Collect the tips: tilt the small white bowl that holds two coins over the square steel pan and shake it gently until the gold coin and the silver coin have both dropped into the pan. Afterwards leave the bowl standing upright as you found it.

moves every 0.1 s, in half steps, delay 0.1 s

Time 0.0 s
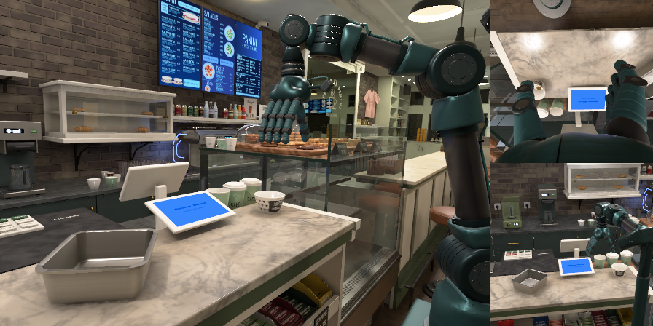C507 R529503440500600500434500424126t500424645i535574647m512574647r488574647l465574647

hold
R497508510500500504500
R490522529503500508500
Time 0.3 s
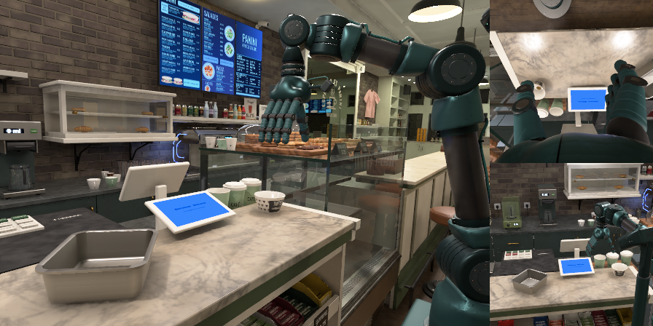C507 R529503440500600500434500424126t500424645i535574647m512574647r488574647l465574647

R486536547503500512500
R483544560505498516500
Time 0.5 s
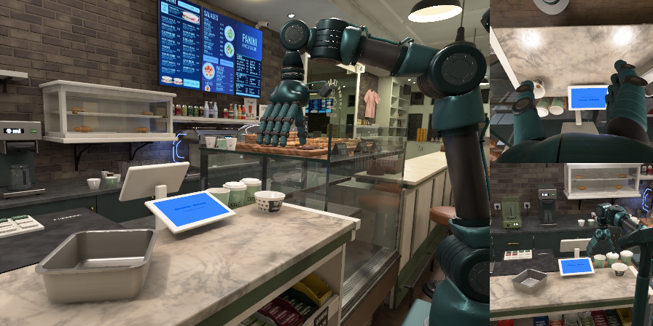C507 R528506444497600501434498424126t500424645i535574647m512574647r488574647l465574647

R484552572508498519500
R486558581510500521500
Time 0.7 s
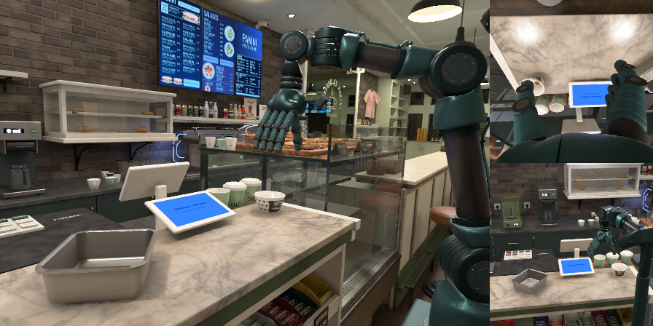C507 R526510450491600503435496424126t500424645i535574647m512574647r488574647l465574647

R491562589512500523500
R499560590514498523500
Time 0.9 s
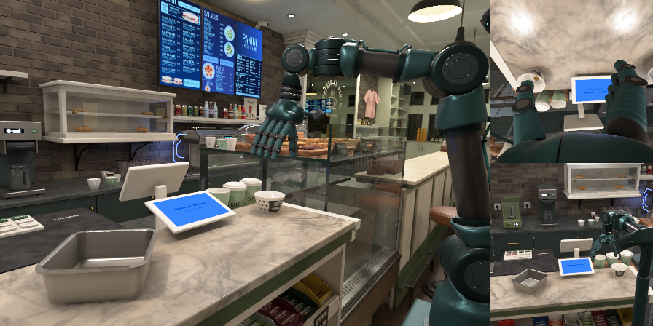C507 R525517458484599506435494424126t500424645i535574647m512574647r488574647l465574647

R507558592518498523500
R513558591520500523500
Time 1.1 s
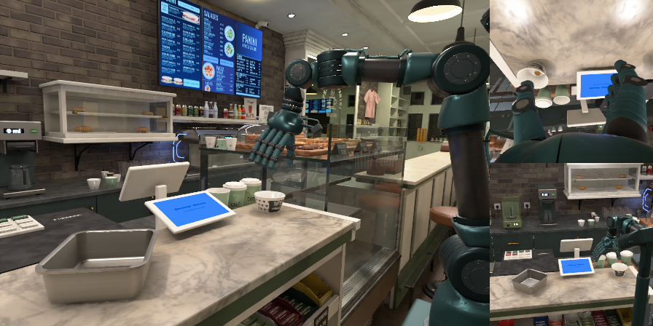C507 R524523468476597510437492423126t500424645i535574647m512574647r488574647l465574647

R521558591520500521500
R529554590522500520500
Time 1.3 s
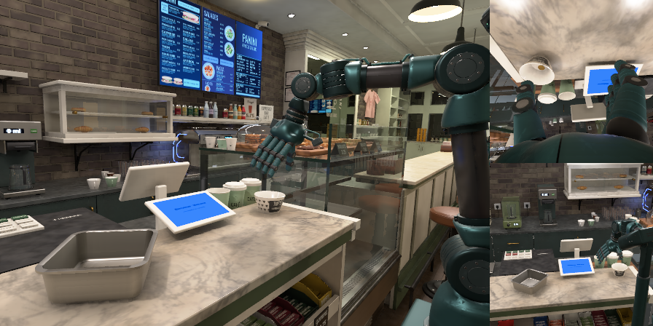C507 R525527475471594515437493423126t500424645i535574647m512574647r488574647l465574647

R535550586523500518500
R538544575523502516500
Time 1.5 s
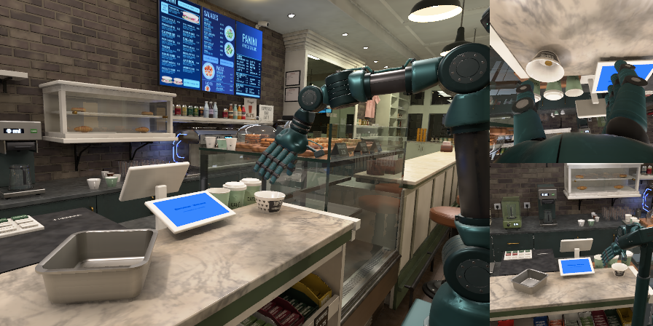C507 R529534486463590523438494422126t500424645i535574647m512574647r488574647l465574647

R539538563521502512500
R536530551519502511500
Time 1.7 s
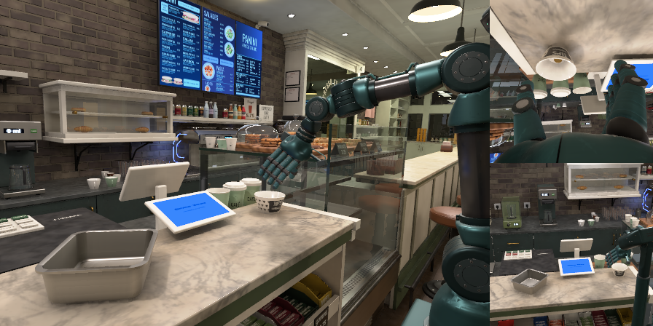C507 R532538494458586530437496422126t500424645i535574647m512574647r488574647l465574647

R527522534513502507500
R513510517
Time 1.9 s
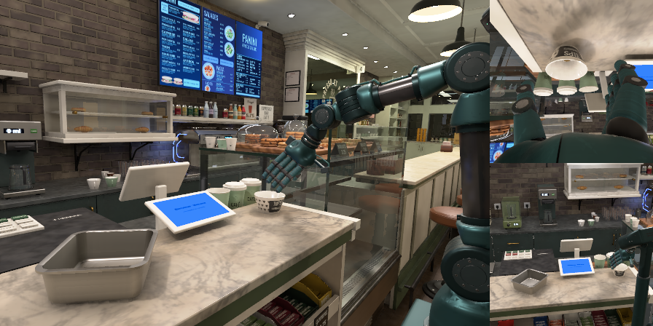C507 R536541499456583535437499422126t500424645i535574647m512574647r488574647l465574647

R504502506502500500500
R500498500
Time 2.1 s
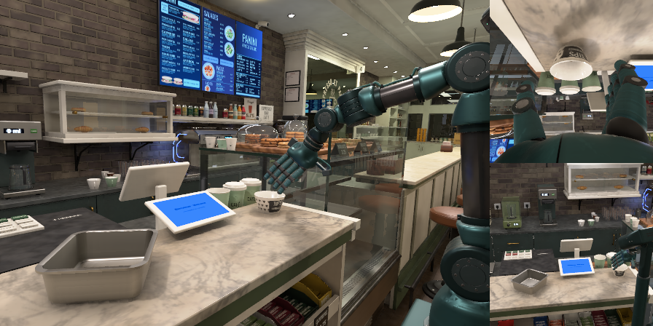C507 R537542500455582536437499422126t500424645i535574647m512574647r488574647l465574647

hold
hold
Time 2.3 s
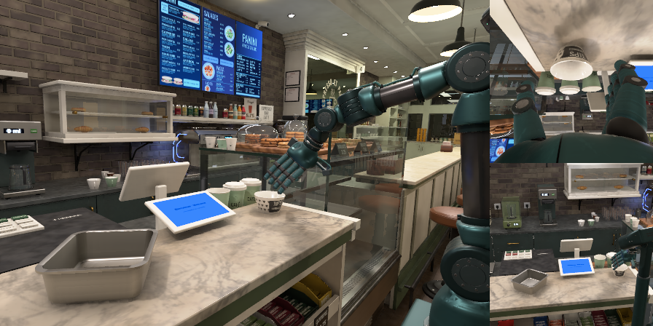C507 R537542500455582536437500422126t500424645i535574647m512574647r488574647l465574647

R496506502
R481530516t500501500i500499500m500499500r500499500l500499500
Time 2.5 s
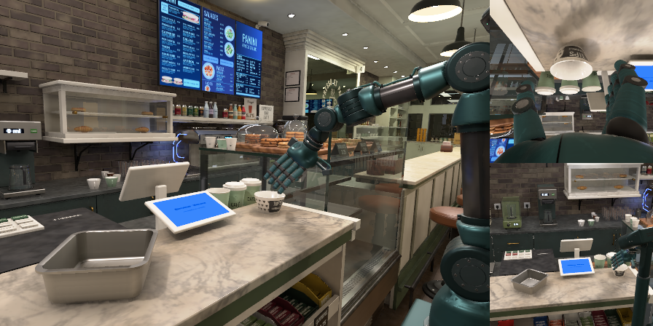C507 R537542500455582536437500422126t500424645i535574647m512574647r488574647l465574647

R464556531t500507503i500497501m500497501r500497501l500497501
R453578540t500502500i500497500m500497500r500497500l500497500
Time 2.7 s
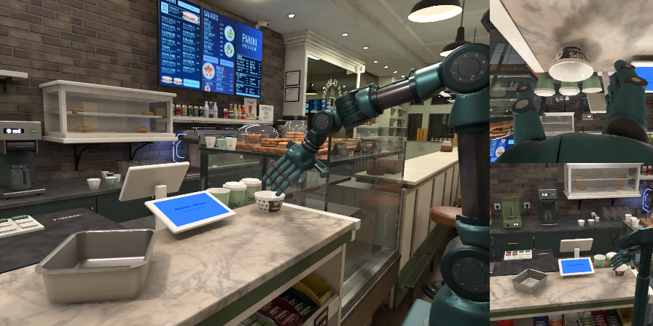C507 R534545502455582536437500422126t500425645i535573647m512573647r488573647l465573647

R453580538t500504500i500496500m500496500r500496500l500496500
R462568531i500497499m500497499r500497499l500497499
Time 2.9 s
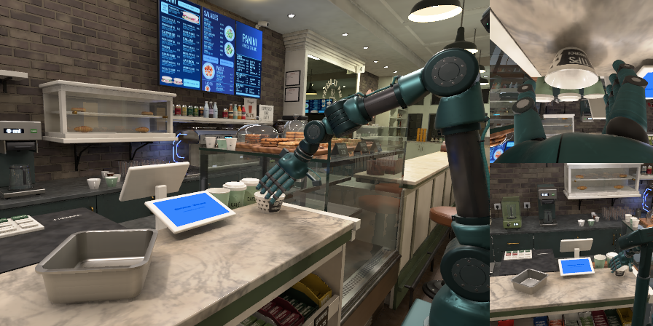C507 R529554506456582536437500422124t500428646i535570647m512570647r488570647l465570647

R474550522i500496499m500496499r500496499l500496499
R487526511t500502499i500496500m500496500r500496500l500496500
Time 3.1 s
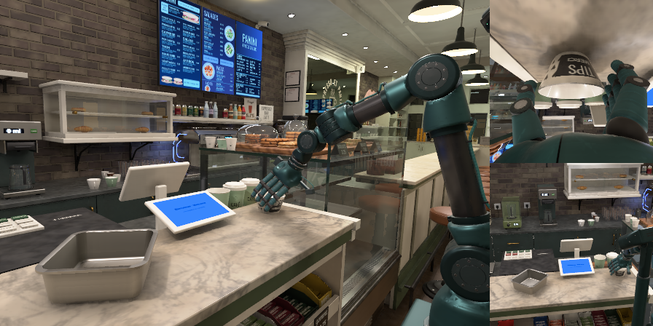C507 R526560509456582536437500422120t500430645i535568647m512568647r488568647l465568647

R494510504t500502499i500497500m500497500r500497500l500497500
Rt500503499
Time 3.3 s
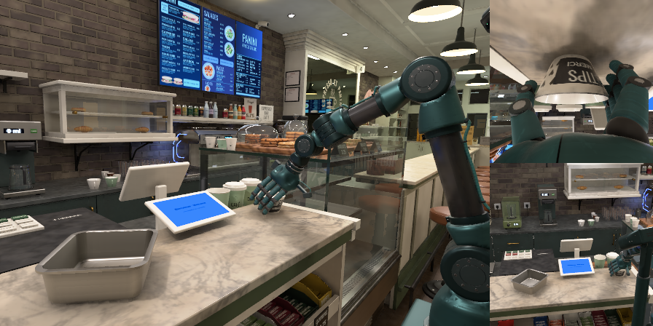C507 R525562510456582536437500422117t500431645i535565647m512565647r488565647l465565647

R500500500t500504499i500497500m500497500r500497500l500497500
Rt500507500i500494500m500494500r500494500l500494500
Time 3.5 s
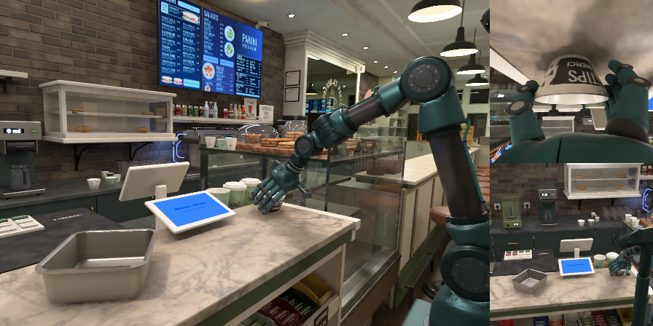C507 R524562510455582536437500422114t500432645i535564647m512564647r488564647l465564647

Rt500509500i500492500m500492500r500492500l500492500
Rt500510500i500490500m500490500r500490500l500490500
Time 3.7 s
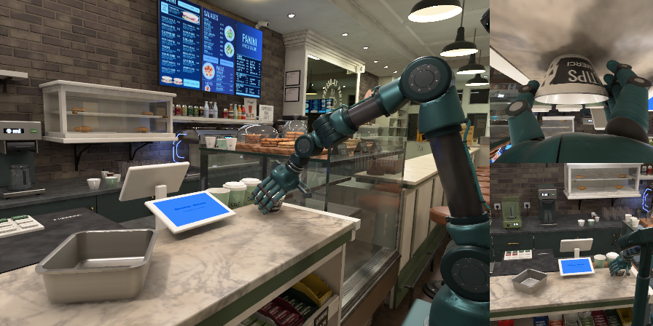C507 R524562510455582536437500422106t500436645i535560647m512560647r488560647l465560647

Rt500498500i500489500m500489500r500489500l500489500
Rt500494500i500489500m500489500r500501500l500489500
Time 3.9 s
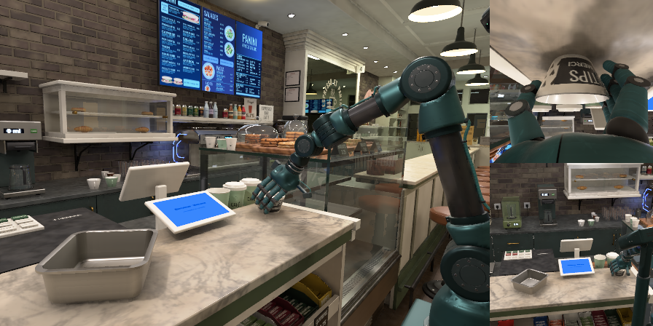C507 R525562510455582536437500422096t500440645i535554647m512554647r488555647l465555647

Rt500501500i500500501m500500501r500499500l500500501
Rt500515501i500500501m500501500r500497500l500501500
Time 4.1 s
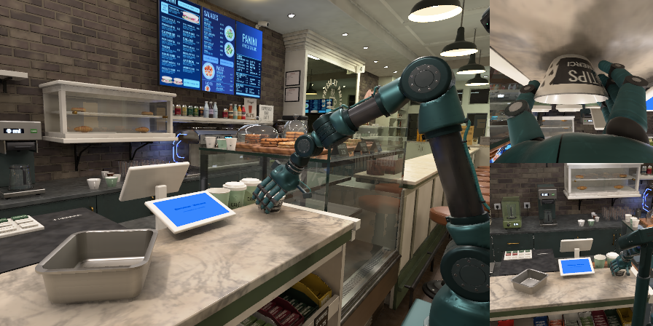C507 R524562510455582536437500422098t500436645i535549647m512550647r488554646l465551646

Rt500526501i500497500m500497500r500491500l500497500
Rt500526501i500493500m500492500r500489501l500492500
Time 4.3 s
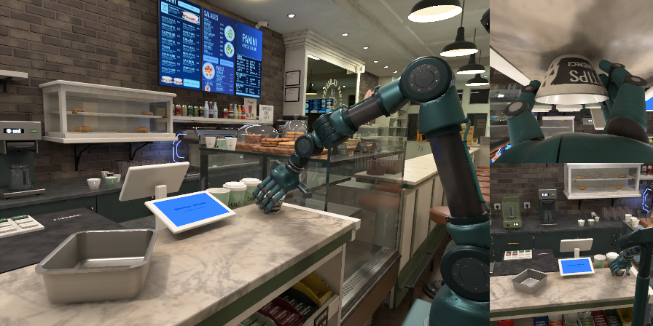C507 R525562510455582536437500422097t500438645i535550647m512551647r488555646l465553647

R500496500i500491499m500487499r500483500l500486500
R500478500t500519500m500485500r500480501l500483500
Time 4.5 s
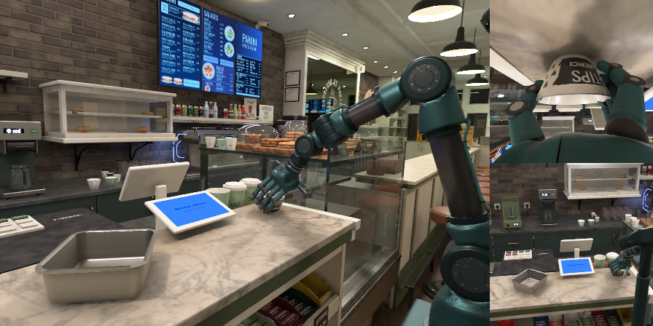C507 R525562510455582536437500422089t500446645i535546647m512552647r488556646l465554646

R500456500l500484500
R500430500i500498500
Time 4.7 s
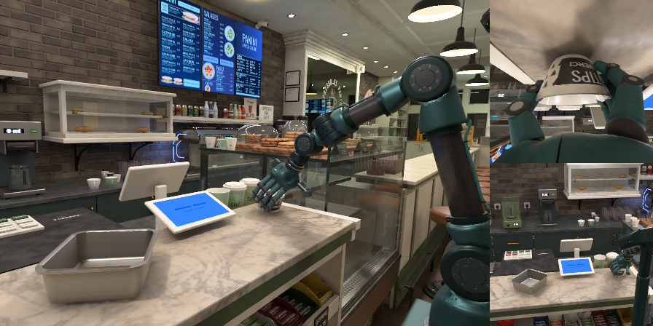C507 R525560510455582536437500422087t500448645i535541647m512551647r488555646l465553646

R500418500
R502440500
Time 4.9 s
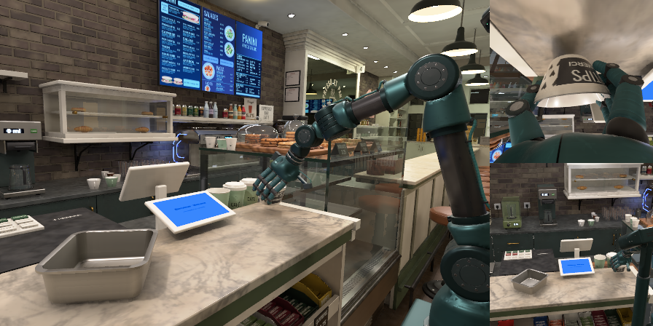C507 R524552510455582536437500422085t500448645i535540647m512549647r488553646l465550646

R500476500
hold
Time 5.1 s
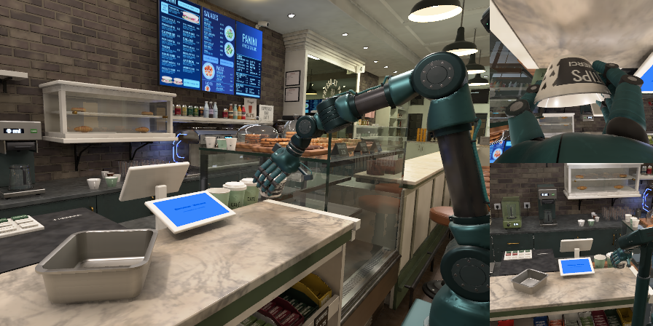C507 R525547510455582536437500422085t500448645i535540647m512549647r488553646l465550646

Rr500483500l500489500
hold
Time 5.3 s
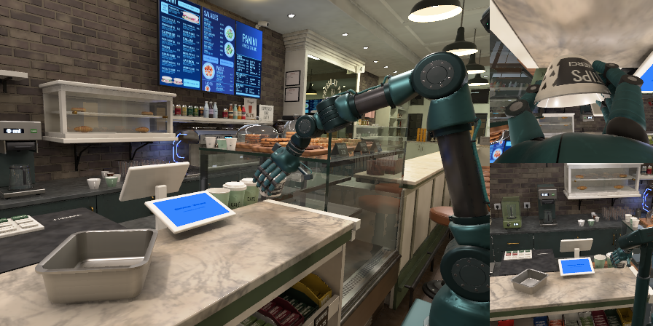C507 R524547510455582536437500422086t500447645i535540647m512549647r488553646l465550646

R500486496500498500500
R497464492500494500500
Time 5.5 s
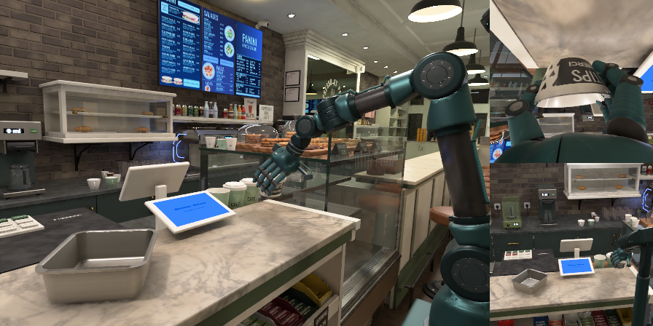C507 R524547510455582536437500422086t500447644i535540647m512549647r488553646l465550646

R488444481500492500500
R475440464500488500500
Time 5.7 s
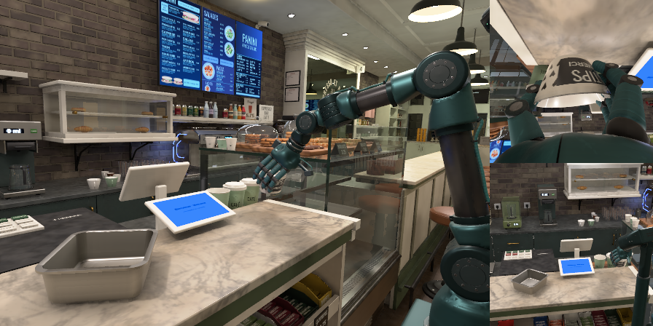C507 R524543509455582535439500421086t500447644i535540647m512549647r488553646l465550646

R461444441500486500500
R452456422500484500500
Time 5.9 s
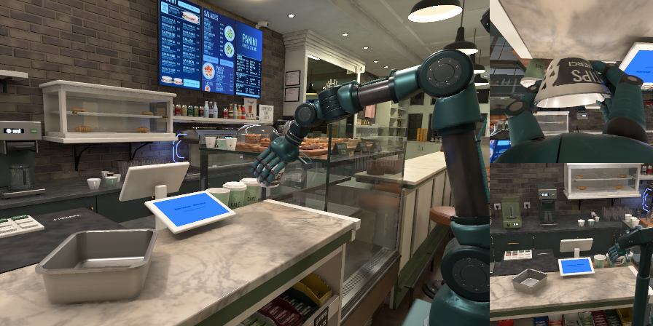C507 R522538506454582533441500419086t500447644i535540647m512549647r488553646l465550646

R445470410500484500500
R443482406500484500500
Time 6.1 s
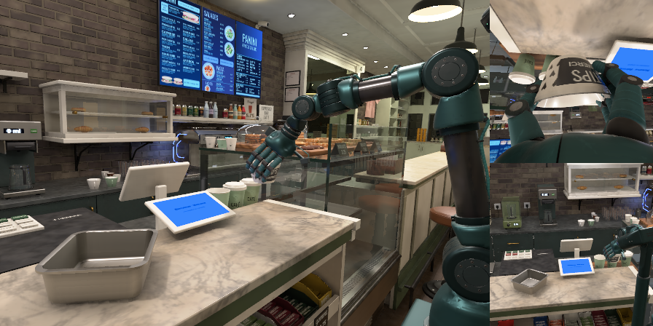C507 R516533496452582530447500415086t500447644i535540647m512549647r488553646l465550646

R443490406500484500500
R440496404500484500500
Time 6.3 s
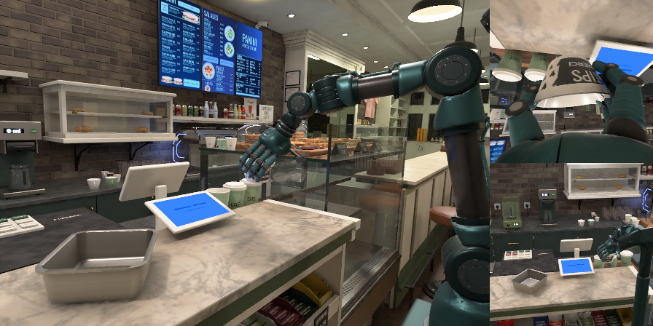C507 R510531486450582528452500412086t500447644i535540647m512549647r488553646l465550646

R438500405500482500500
R440500404500482502500
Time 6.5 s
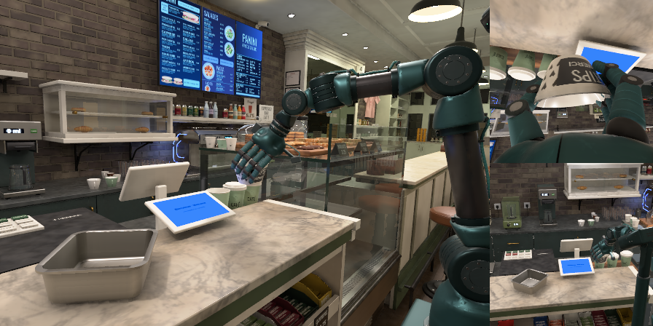C507 R504531477449582525457501410086t500447644i535540647m512549647r488553646l465550646

R440500404498482502500
R440500404498484500500
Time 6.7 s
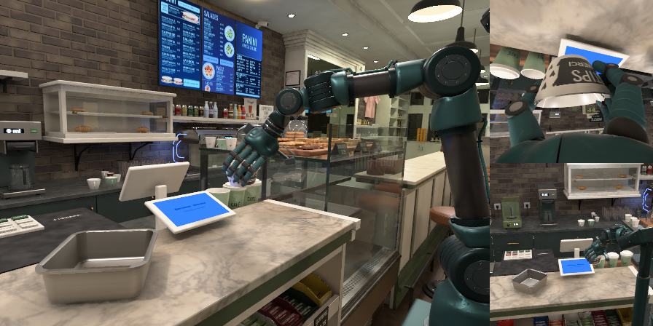C507 R498531467447582522463501407086t500447644i535540647m512549647r488553646l465550646

R438500405500484500500
R440500404500482500500
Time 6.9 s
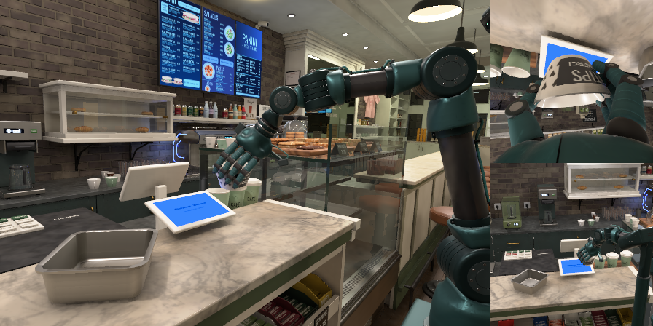C507 R491531457446582519468500405086t500447644i535540647m512549647r488553646l465550646

R440500404500482500500
R441502406498484500500
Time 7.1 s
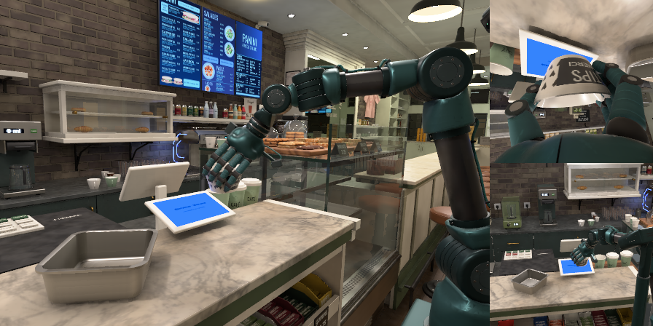C507 R485531447445582515474500404086t500447644i535540647m512549647r488553646l465550646

R440502404496484502500
R440502404492486505500
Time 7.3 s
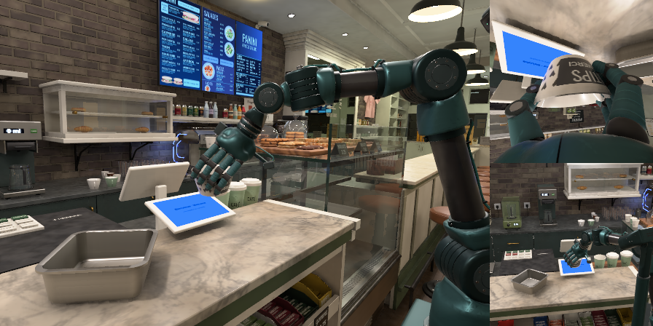C507 R479532438444582512479500402086t500447644i535540647m512549647r488553646l465550646

R443504406488490505500
R443502406482492505500
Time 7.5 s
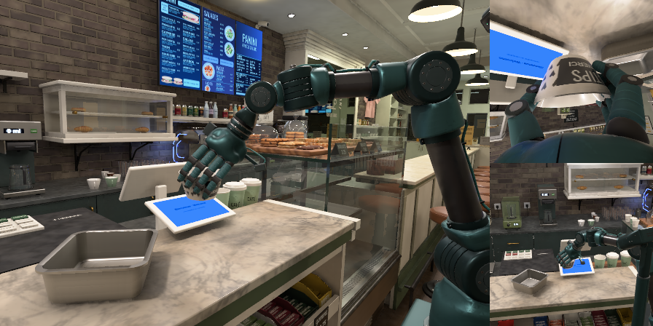C507 R473532428443582507483497401086t500447644i535540647m512549647r488553646l465550646

R441502406478494506500
R441504406476494506500
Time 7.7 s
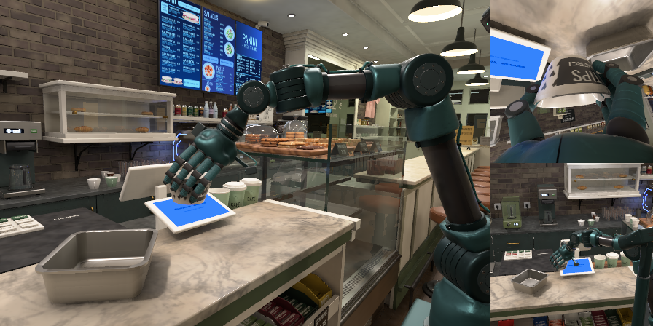C507 R467532418441581501486490402086t500447644i535540647m512549647r488553646l465550646

R441504406474496506500
R441504408472496506500
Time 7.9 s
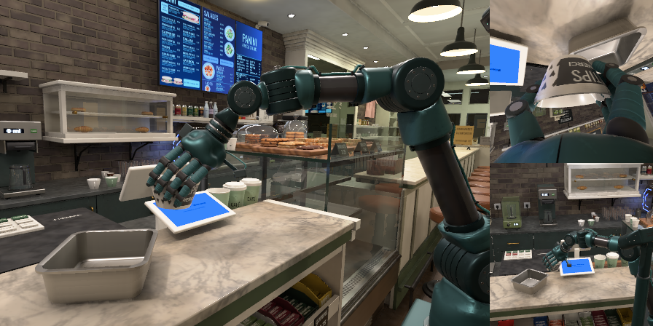C507 R462533410440580495487484402086t500447644i535540647m512549647r488553646l465550646

R441504406472496506500
R441504408470498504500
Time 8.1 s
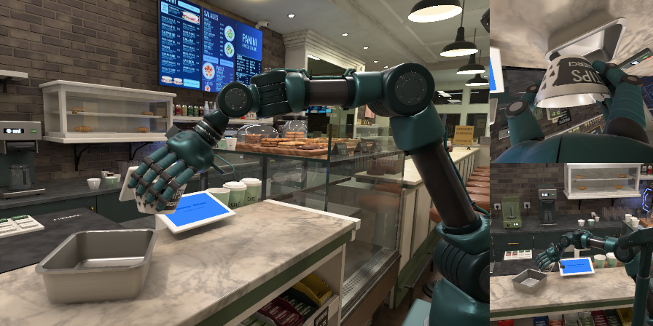C507 R456533401439578487488475404086t500447644i535539647m512549647r488553646l465550646

R441504408468498504500
R441506408468498502500
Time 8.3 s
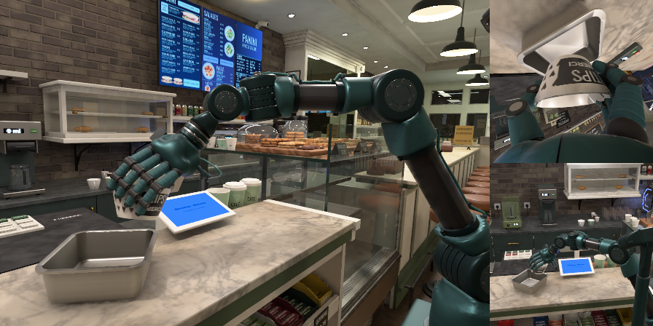C507 R450534391438576479489466407086t500447644i535539647m512549647r488553646l465550646

R441506408468498502500
R443506414468500501500
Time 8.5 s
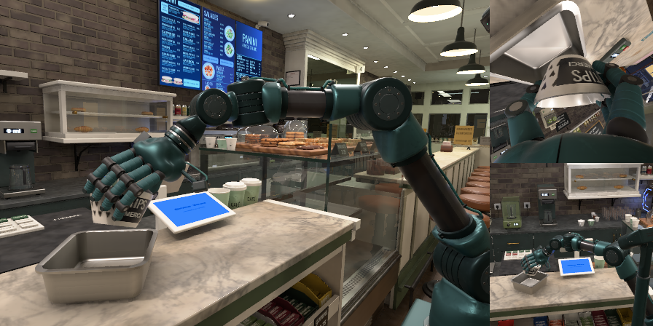C507 R443534379438572469490454412086t500447644i535539647m512549647r488553646l465550646

R448504422470500500500
R454504429474500500500
